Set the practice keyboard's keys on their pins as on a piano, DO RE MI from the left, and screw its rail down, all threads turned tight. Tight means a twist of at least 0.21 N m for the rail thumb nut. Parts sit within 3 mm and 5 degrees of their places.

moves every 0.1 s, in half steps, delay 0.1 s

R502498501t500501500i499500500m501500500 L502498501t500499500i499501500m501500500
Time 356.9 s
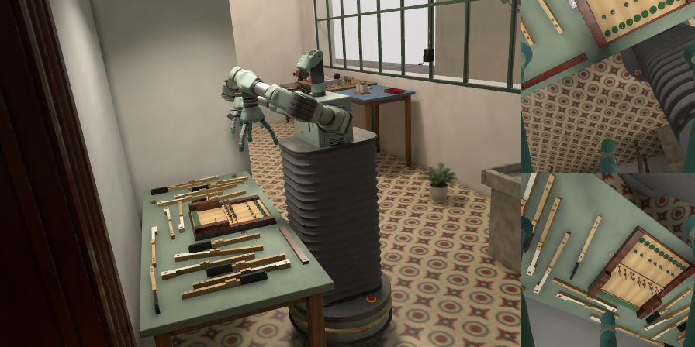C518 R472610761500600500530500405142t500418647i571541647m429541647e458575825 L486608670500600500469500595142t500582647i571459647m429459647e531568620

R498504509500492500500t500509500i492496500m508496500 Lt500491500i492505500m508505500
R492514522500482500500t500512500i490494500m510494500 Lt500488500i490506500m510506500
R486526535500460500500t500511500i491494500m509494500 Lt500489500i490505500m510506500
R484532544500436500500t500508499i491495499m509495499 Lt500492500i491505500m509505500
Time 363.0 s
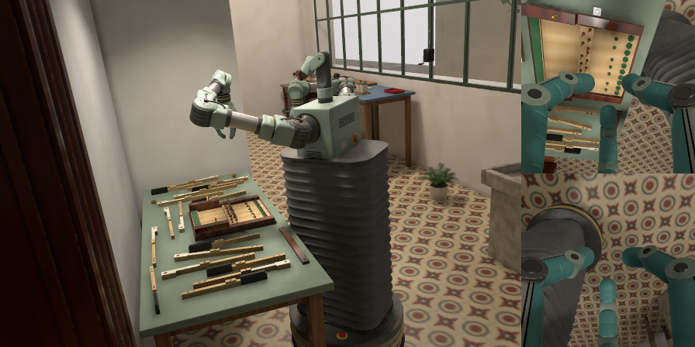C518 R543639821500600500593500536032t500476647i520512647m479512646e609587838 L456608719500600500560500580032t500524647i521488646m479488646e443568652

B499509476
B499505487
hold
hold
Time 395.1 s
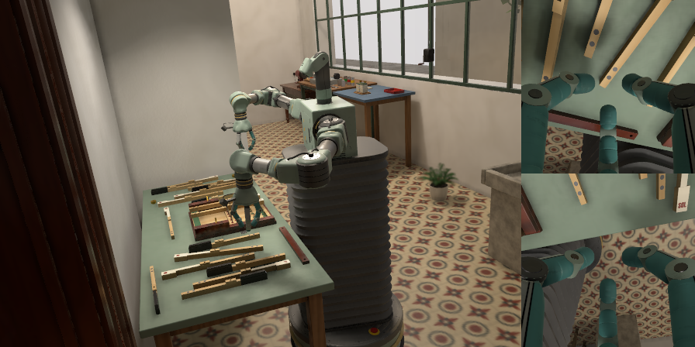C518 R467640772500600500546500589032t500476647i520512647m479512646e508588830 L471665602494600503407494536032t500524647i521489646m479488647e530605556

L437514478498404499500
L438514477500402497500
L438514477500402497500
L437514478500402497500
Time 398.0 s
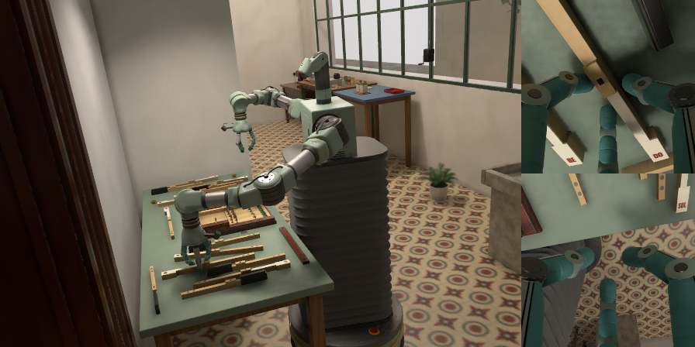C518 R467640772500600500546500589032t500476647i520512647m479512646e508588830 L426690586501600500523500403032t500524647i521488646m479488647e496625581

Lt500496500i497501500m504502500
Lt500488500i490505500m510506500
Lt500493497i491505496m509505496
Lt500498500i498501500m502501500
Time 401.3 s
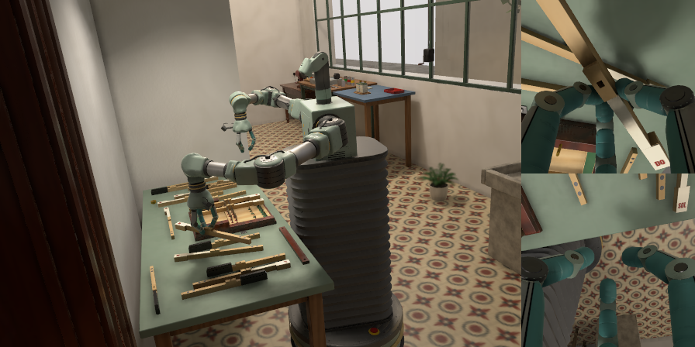C518 R467640772500600500546500589032t500476647i520512647m479512646e508588830 L435664603501600498440499420006t500516645i505493643m495493642e498608575

L537498568498582499500
L537498568498582499500
L537498568498582499500
L537496568498584499500
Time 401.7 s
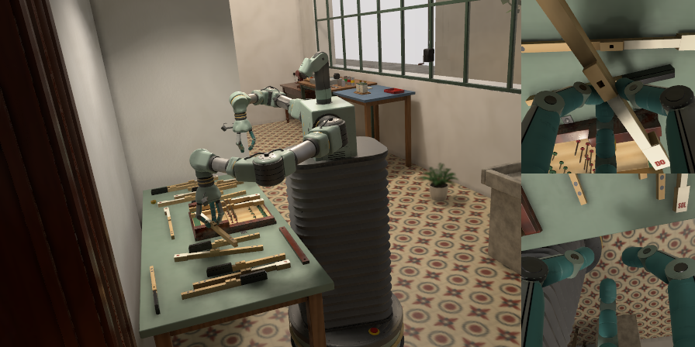C518 R467640772500600500546500589032t500476647i520512647m479512646e508588830 L440664615500600496411499455006t500516645i505493643m495493642e498607576

L536498569497584500500
L536496569497584500500
L537498568499582502500
L537496568499582502500
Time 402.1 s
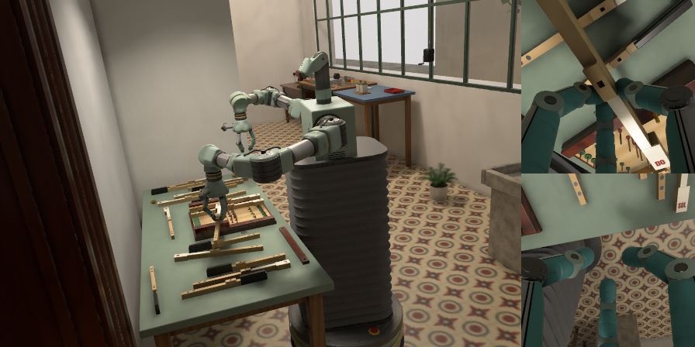C518 R467640773500600500546500589032t500476647i520512647m479512646e508588830 L446664627498600495400498507006t500516645i505493643m495493642e495604578

L538498566499582502500
L535496567499582502500
L535498567499582502500
L535498567499584502500
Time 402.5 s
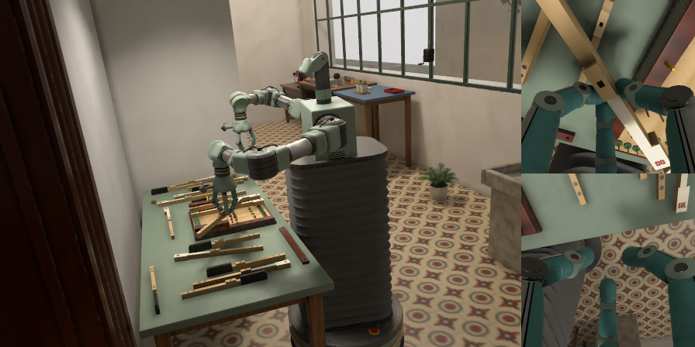C518 R467640773500600500546500589032t500476647i520512647m479512646e508588830 L451664637495600495411498546006t500516645i505493643m495493642e493603580

L535498567499584502500
L537498568499584502500
L540500571500582503500
L540508573500580503500
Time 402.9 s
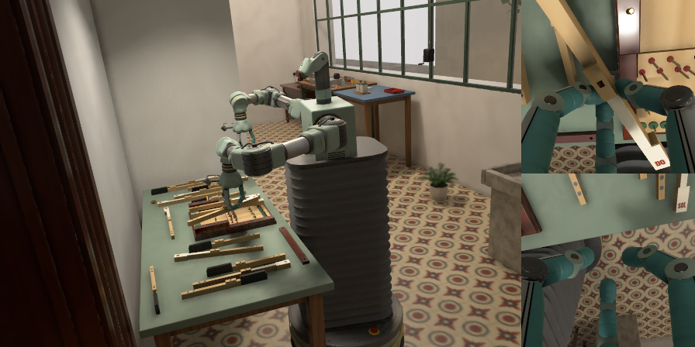C518 R467640773500600500546500589032t500476647i520512647m479512646e508588830 L456664648493600498443498582006t500516645i505493643m495493642e489601585

L538530566502562501500
L530550557502544501500e475540539
L520556535
L511548518
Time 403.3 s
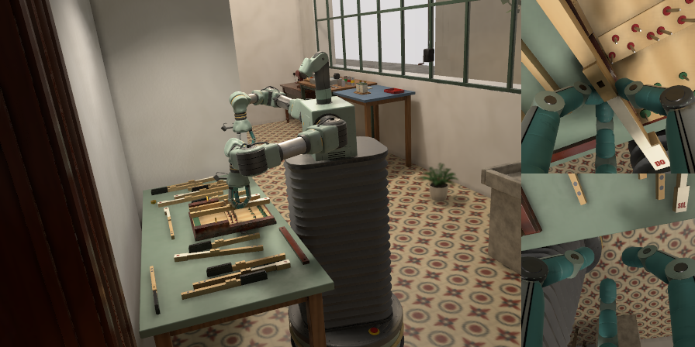C518 R467640773500600500546500589032t500476647i520512647m479512646e508588830 L462670659491600501473497596006t500516645i505493643m495493642e485602591

L506528502
L504512498
hold
hold
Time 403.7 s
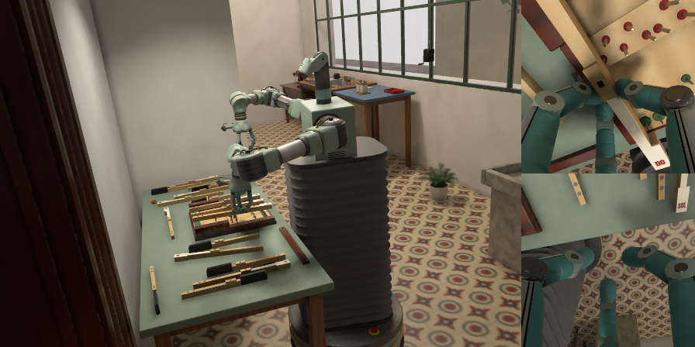C518 R467640773500600500546500589032t500476647i520512647m479512646e508588830 L462675661491600501476497597006t500516645i505493643m495493642e484607592

hold
L500500497
L498502499
L498504499
L500506500
L501508498
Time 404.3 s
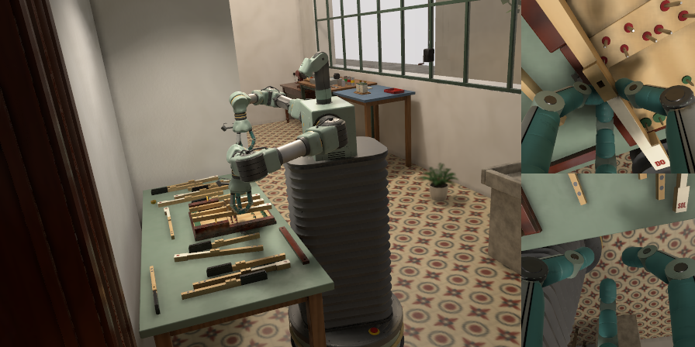C518 R467640773500600500546500589032t500476647i520512647m479512646e508588830 L462675661491600501475497597006t500516645i505493643m495493642e484608592

L501510498
L503510497
L503512497
L503514497
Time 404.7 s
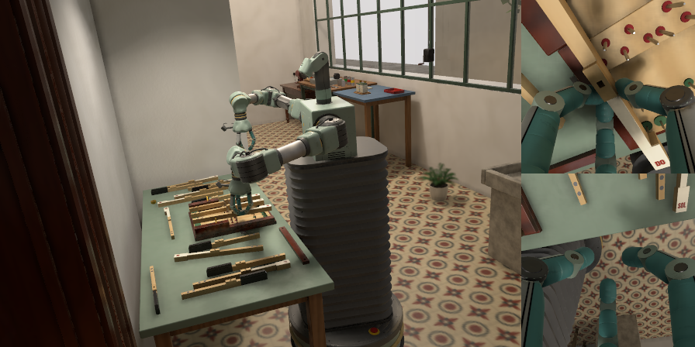C518 R467640773500600500546500589032t500476647i520512647m479512646e508588830 L462677661491600501475497597006t500516645i505493643m495493642e484609592

L501514498
L501514498
L501514498500500500500
L501514498500500497500
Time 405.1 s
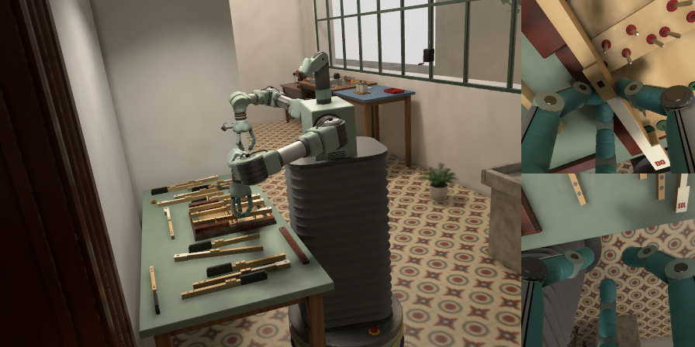C518 R467640773500600500546500589032t500476647i520512647m479512646e508588830 L462680660491600501475497597006t500516645i505493643m495493642e484611592

L501514498
L503514500501500496500
L503512500
L503508500
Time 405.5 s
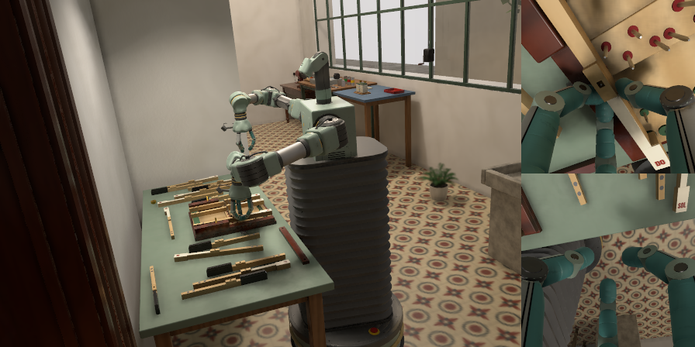C518 R467640773500600500546500589032t500476647i520512647m479512646e508588830 L462683660493600501475497597006t500516645i505493643m495493642e484612593

hold
hold
hold
L501498498t500480490i482514486m517513486
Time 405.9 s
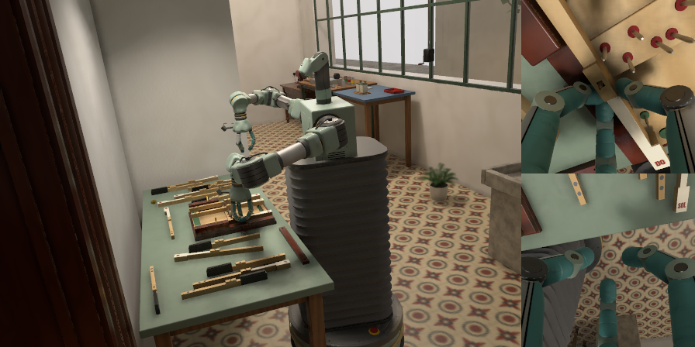C518 R467640773500600500546500589032t500476647i520512647m479512646e508588830 L462684661494600501475497597006t500516645i505493643m495493642e484613593

Lt500493497i494505496m506505496
Lt500501500i501500500m499500500
Lt500502500i502499500m498499500
Lt500503500i502499500m498499500
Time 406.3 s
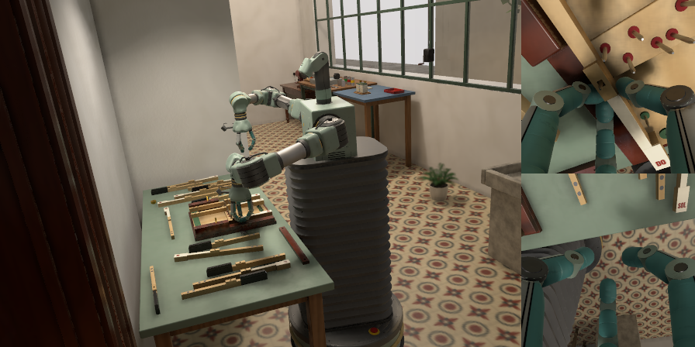C518 R467640773500600500546500589032t500476647i520512647m479512646e508588830 L462684661494600501475497597010t500518646i506492643m493492643e484613593

Li502499500m498499500
Lt500501499
Lt500499500
Lt500499500
Lt500499500
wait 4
L503498497
hold
hold
L504474498t500503500i507498501m494498501
L503448497501498498500t500504500i509498502m490497502
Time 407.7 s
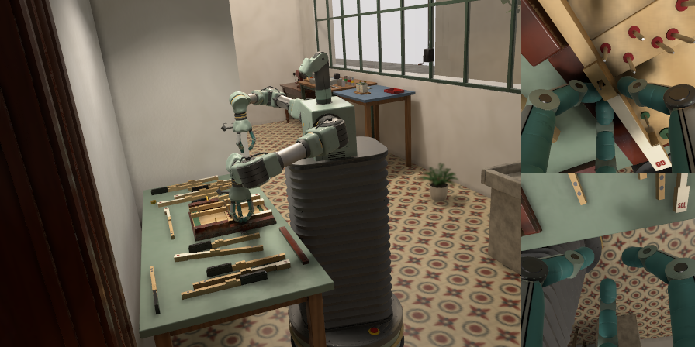C518 R467640773500600500546500589032t500476647i520512647m479512646e508588830 L462684660494600501475497597014t500519646i509491643m491491643e484613593

L501418496501482498500t500504501i509498503m490498503
L499406492501460498500i507498502
L496418483500434500500m496499502
L494440474498414499500t500501500
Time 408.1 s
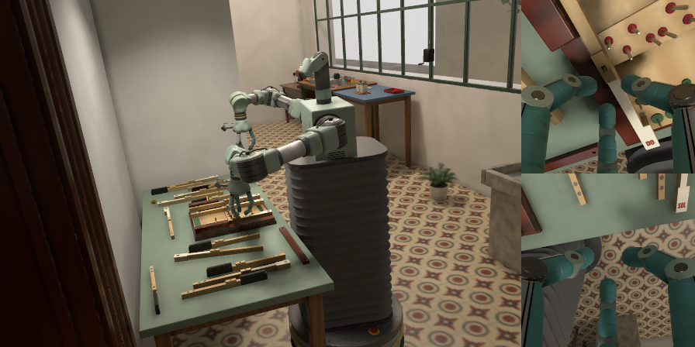C518 R467640773500600500546500589032t500476647i520512647m479512646e508588830 L462674660494600501468497595028t500523646i518489646m482489646e484608592

L489466464500402497500
L485478459500398497500i501500500m499500500
L485486456501396498500
L485490456501396498500
